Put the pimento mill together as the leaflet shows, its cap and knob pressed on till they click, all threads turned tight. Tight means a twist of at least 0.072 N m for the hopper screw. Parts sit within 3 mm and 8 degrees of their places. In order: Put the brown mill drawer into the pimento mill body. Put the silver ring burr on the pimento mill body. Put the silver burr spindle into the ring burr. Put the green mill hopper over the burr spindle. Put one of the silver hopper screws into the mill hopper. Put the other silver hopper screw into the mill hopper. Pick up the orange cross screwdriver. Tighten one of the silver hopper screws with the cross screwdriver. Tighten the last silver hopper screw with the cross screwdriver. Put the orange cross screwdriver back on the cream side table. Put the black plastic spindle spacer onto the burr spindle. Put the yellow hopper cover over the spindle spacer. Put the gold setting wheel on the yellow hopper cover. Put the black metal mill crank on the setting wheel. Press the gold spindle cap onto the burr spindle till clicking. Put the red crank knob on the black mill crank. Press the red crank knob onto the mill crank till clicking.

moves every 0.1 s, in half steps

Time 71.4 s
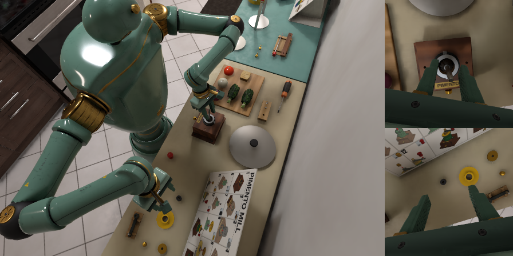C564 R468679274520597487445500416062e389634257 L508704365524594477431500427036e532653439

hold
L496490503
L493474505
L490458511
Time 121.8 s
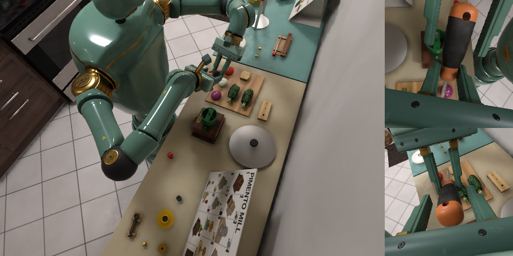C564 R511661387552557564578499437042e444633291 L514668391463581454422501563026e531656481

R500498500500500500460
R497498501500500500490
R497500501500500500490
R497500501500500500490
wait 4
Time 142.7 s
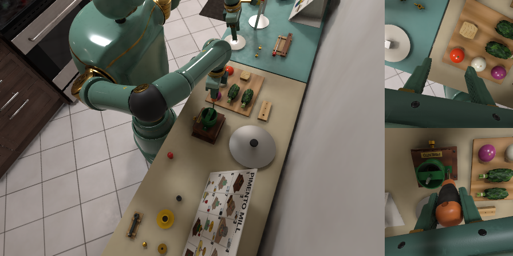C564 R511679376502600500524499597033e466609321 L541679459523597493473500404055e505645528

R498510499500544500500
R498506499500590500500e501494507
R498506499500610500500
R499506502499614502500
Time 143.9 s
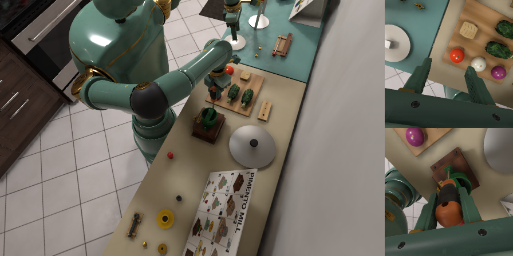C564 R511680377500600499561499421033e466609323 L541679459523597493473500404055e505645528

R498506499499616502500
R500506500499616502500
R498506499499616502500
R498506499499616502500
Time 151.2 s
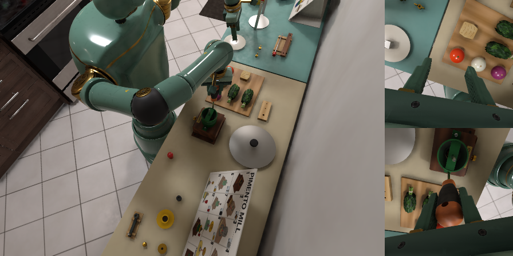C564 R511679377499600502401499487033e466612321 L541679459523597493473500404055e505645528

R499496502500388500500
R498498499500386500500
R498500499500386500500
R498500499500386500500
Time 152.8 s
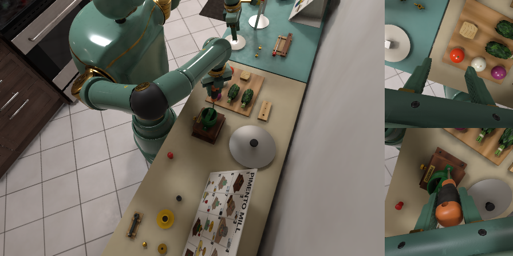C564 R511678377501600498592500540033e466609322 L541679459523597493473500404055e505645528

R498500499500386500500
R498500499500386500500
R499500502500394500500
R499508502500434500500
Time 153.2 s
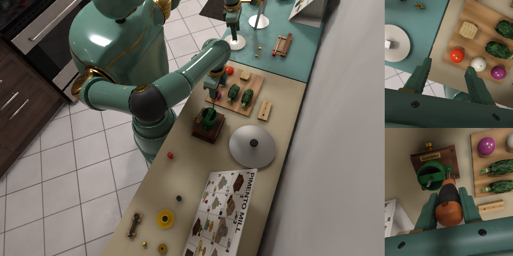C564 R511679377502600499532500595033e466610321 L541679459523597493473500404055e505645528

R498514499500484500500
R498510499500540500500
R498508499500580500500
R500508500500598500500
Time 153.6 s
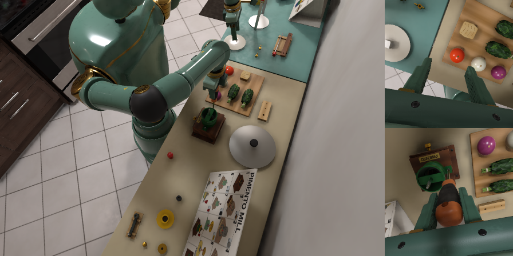C564 R511680377503600499550499587033e466610321 L541679459523597493473500404055e505645528

R500508500499602502500
R498508499500602500500e502498505
R498508499500602500500
R498508499500602500500
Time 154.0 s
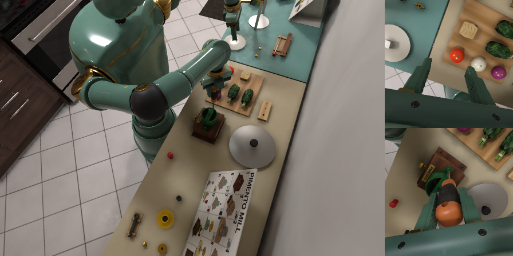C564 R511680377501600498596499529033e466610322 L541679459523597493473500404055e505645528

R498508499499604502500
R498508499499604502500
R498508499499602502500
R498508499499602502500
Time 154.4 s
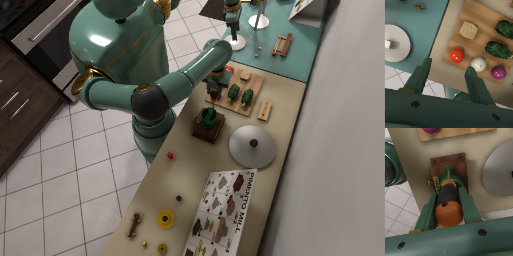C564 R511680377500600498590499456033e467610323 L541679459523597493473500404055e505645528

R498508499499596502500
R498508499497560501500
R498508499499524502500
hold
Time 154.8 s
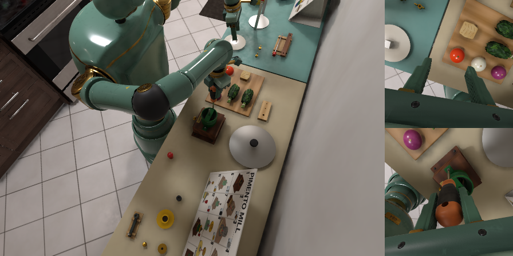C564 R511680377499600498561499421033e467611323 L541679459523597493473500404055e505645528

hold
R496508498500548500500
R496508498498598499500
R498508499497616501500
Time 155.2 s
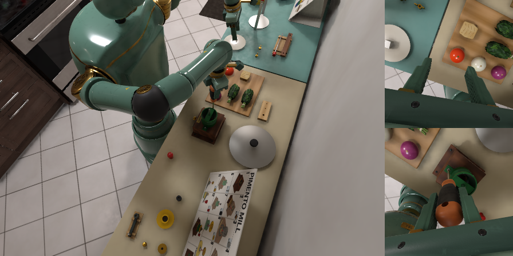C564 R511680377499600499530499405033e467611322 L541679459523597493473500404055e505645528

R501508498499610502500
R499508497499570502500
hold
R498508499
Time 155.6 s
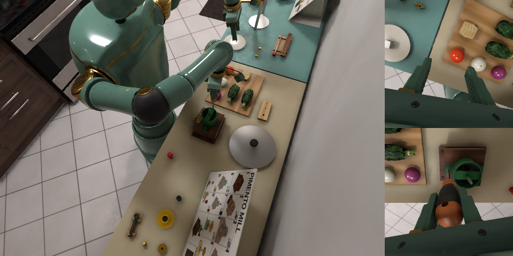C564 R511680377499600500480500402033e467612321 L541679459523597493473500404055e505645528

R498508499499504502500
hold
hold
R498508499499530502500
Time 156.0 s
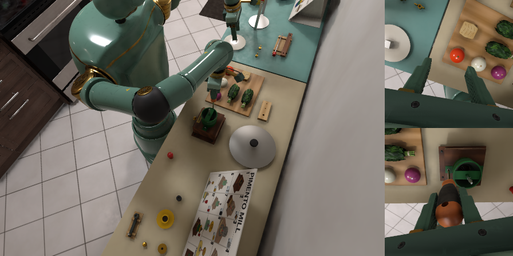C564 R511680377499600500479500402033e467612322 L541679459523597493473500404055e505645528

R498508499499560502500
R498508499499572502500
R498508499499568502500
R498508499499544502500
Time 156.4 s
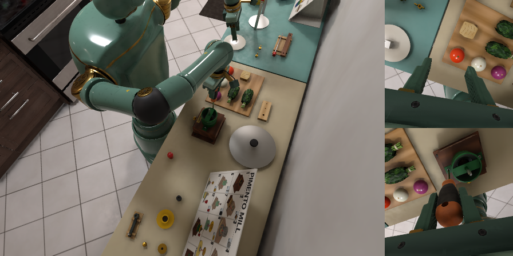C564 R512680377499600501438500421033e467613321 L541679459523597493473500404055e505645528

hold
hold
hold
R496482498
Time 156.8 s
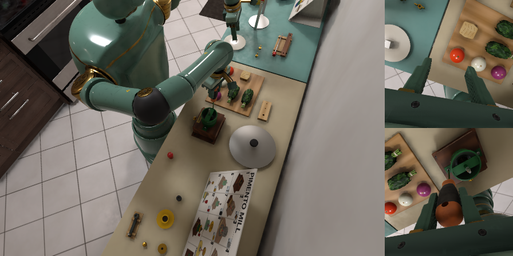C564 R512680377499600501434500425033e467613321 L541679459523597493473500404055e505645528

R497450496499500502500
R497402496499494502500
R494378499500486500500
R495376497500474500500
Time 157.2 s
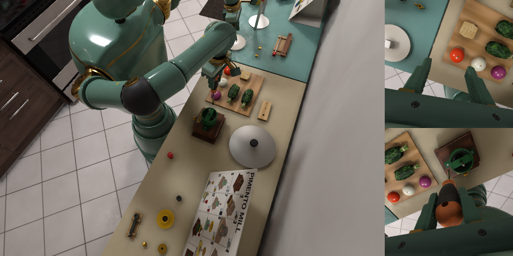C564 R511660376498600501440500420033e463604323 L541679459523597493473500404055e505645528

R498378490500462500500
R496392487501444498500
R490410484501428498500
R488434483501418498500
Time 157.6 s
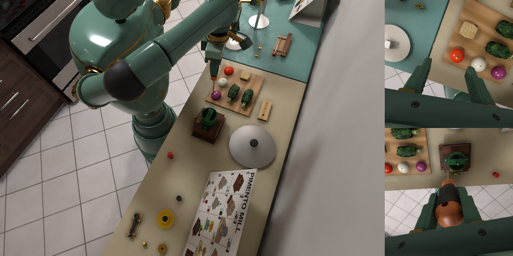C564 R510638373499600501481500402033e456593326 L541679459523597493473500404055e505645528

R489460481501412498500
R493482478501410498500
R491496478500412500500
R490508479500412500500
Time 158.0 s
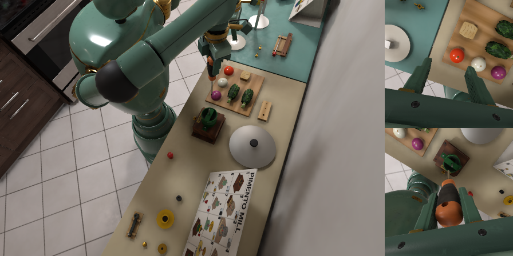C564 R508635369499600500546500411033e453591324 L541679459523597493473500404055e505645528

R489516481501412498500
R489524481501412498500
R490530479500412500500
R490536479500412500500
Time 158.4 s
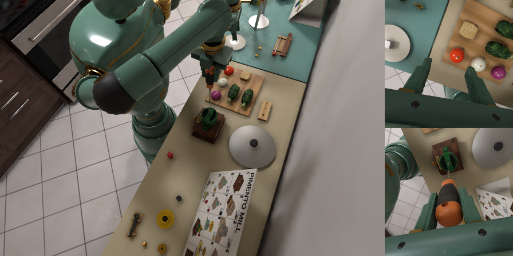C564 R506641364500600500591500459033e451594318 L541679459523597493473500404055e505645528

R490542479500412500500
R490546479501412498500
R488550480500412500500
R488552480498412499500
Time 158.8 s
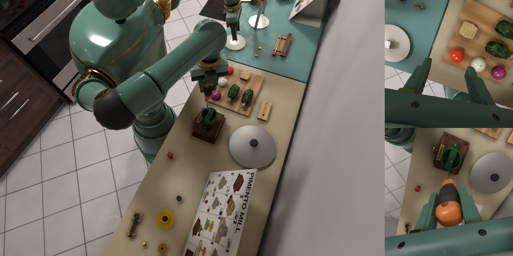C564 R504651360501600500597499524033e450599312 L541679459523597493473500404055e505645528

R490554479498412499500
R490558479500412500500
R489562481500414500500
R491560482498422499500
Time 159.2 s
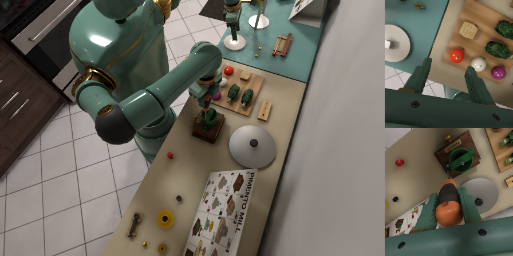C564 R502665356501600500563499578033e449606305 L541679459523597493473500404055e505645528

R492554485498436499500
R495548493500462500500
R496542498500484500500
R498524499
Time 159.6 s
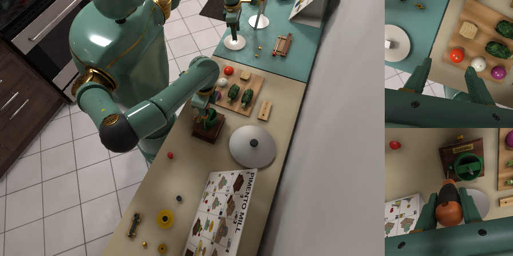C564 R501675354502600500541500591033e450611302 L541679459523597493473500404055e505645528

hold
hold
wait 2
R504506506
R505512512
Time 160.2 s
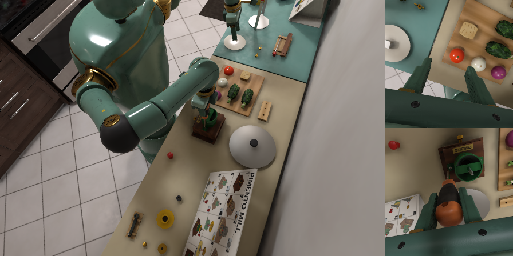C564 R501675354502600500542500591033e451612302 L541679459523597493473500404055e505645528

R504514511
R502514505
R500516500
R498514499501508498500
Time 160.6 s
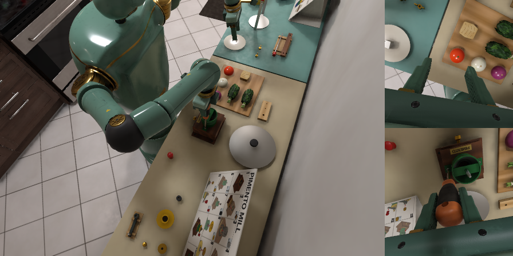C564 R502679356502600500541500591033e453614303 L541679459523597493473500404055e505645528

R498508499501548498500e502502501
R500508500500590500500e502500501
R500508500500610500500e504508500
R500508500500614500500e505512498
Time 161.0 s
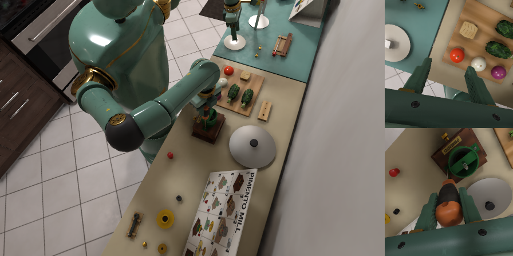C564 R502679356502600498583500555033e453614303 L541679459523597493473500404055e505645528

R498508499501614498500
R498510499501614498500
R500508500500616500500
R500510500500616500500
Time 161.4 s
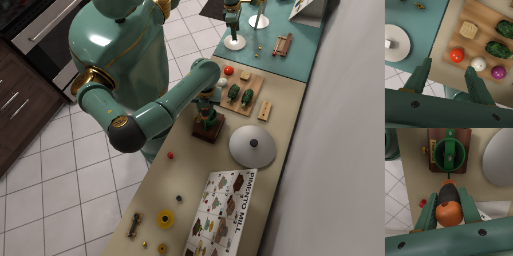C564 R502679356500600498596499474033e454615303 L541679459523597493473500404055e505645528

R500510500500616500500
R500508500500614500500
R501508498500614500500
R500508500500614500500
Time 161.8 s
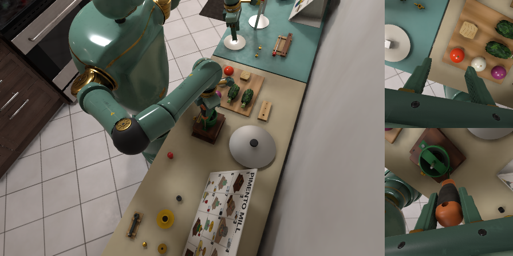C564 R502679356498600498543499410033e455618303 L541679459523597493473500404055e505645528

R498508499500616500500
R498508499500616500500
R498508499500614500500
R500508500500614500500
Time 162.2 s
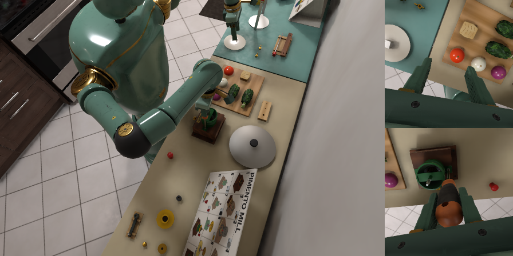C564 R502679356498600500460499408033e455622302 L541679459523597493473500404055e505645529

R500508500499616502500
R499508497500616500500
R499508497500614500500
R498508499500614500500
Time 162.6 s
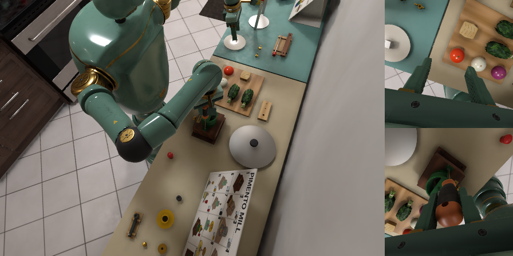C564 R502679356499600501405500470033e455626300 L541679459523597493473500404055e505645529

R498508499499616502500
R500508500501608503500
R498508499502566501500
R498508499502524501500
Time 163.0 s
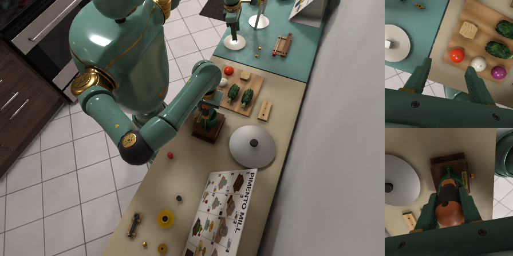C564 R502679356500600502408500540033e455629299 L541679459523597493473500404055e505645528

hold
hold
R498500499
R498494499502492501500
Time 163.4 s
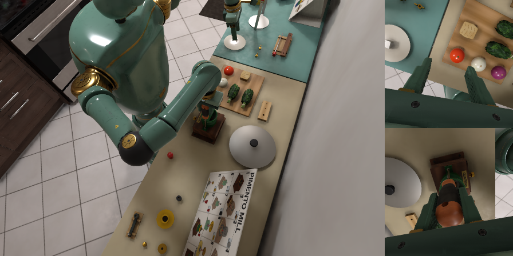C564 R502679356500600502409499541033e455629299 L541679459523597493473500404055e505645528

R497490501500452500500
R499490502500410500500
R499494502500390500500
R499498502500388500500
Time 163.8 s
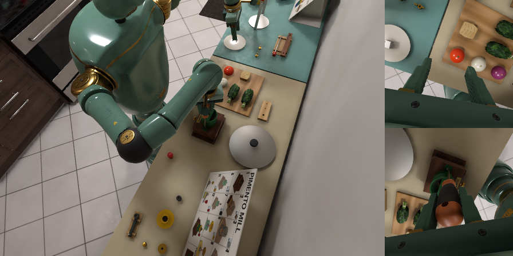C564 R502678356499600502403499476033e455626300 L541679459523597493473500404055e505645528

R498498499500388500500
R498498499500386500500
R500498500501386498500
R500498500501388498500
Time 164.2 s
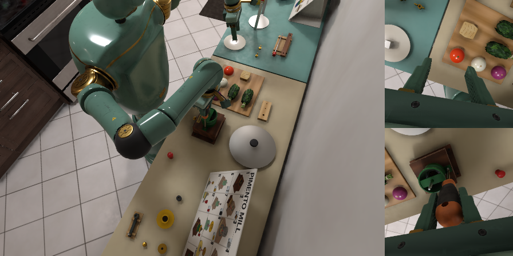C564 R502678356498600500454499411033e455622302 L541679459523597493473500404055e505645528

R498498499500386500500
R497500501500386500500
R499498502502386501500
R498498499502386501500
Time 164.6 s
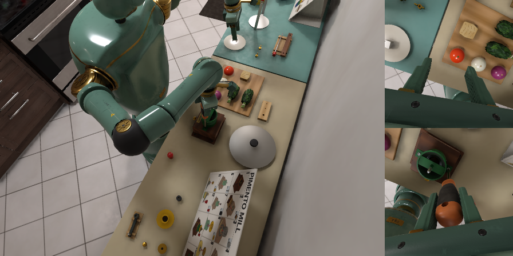C564 R502678356498600498537499407033e455618303 L541679459523597493473500404055e505645528

R498498499500388500500
R500500500501388498500
R500500500502386501500
R500498500502386501500
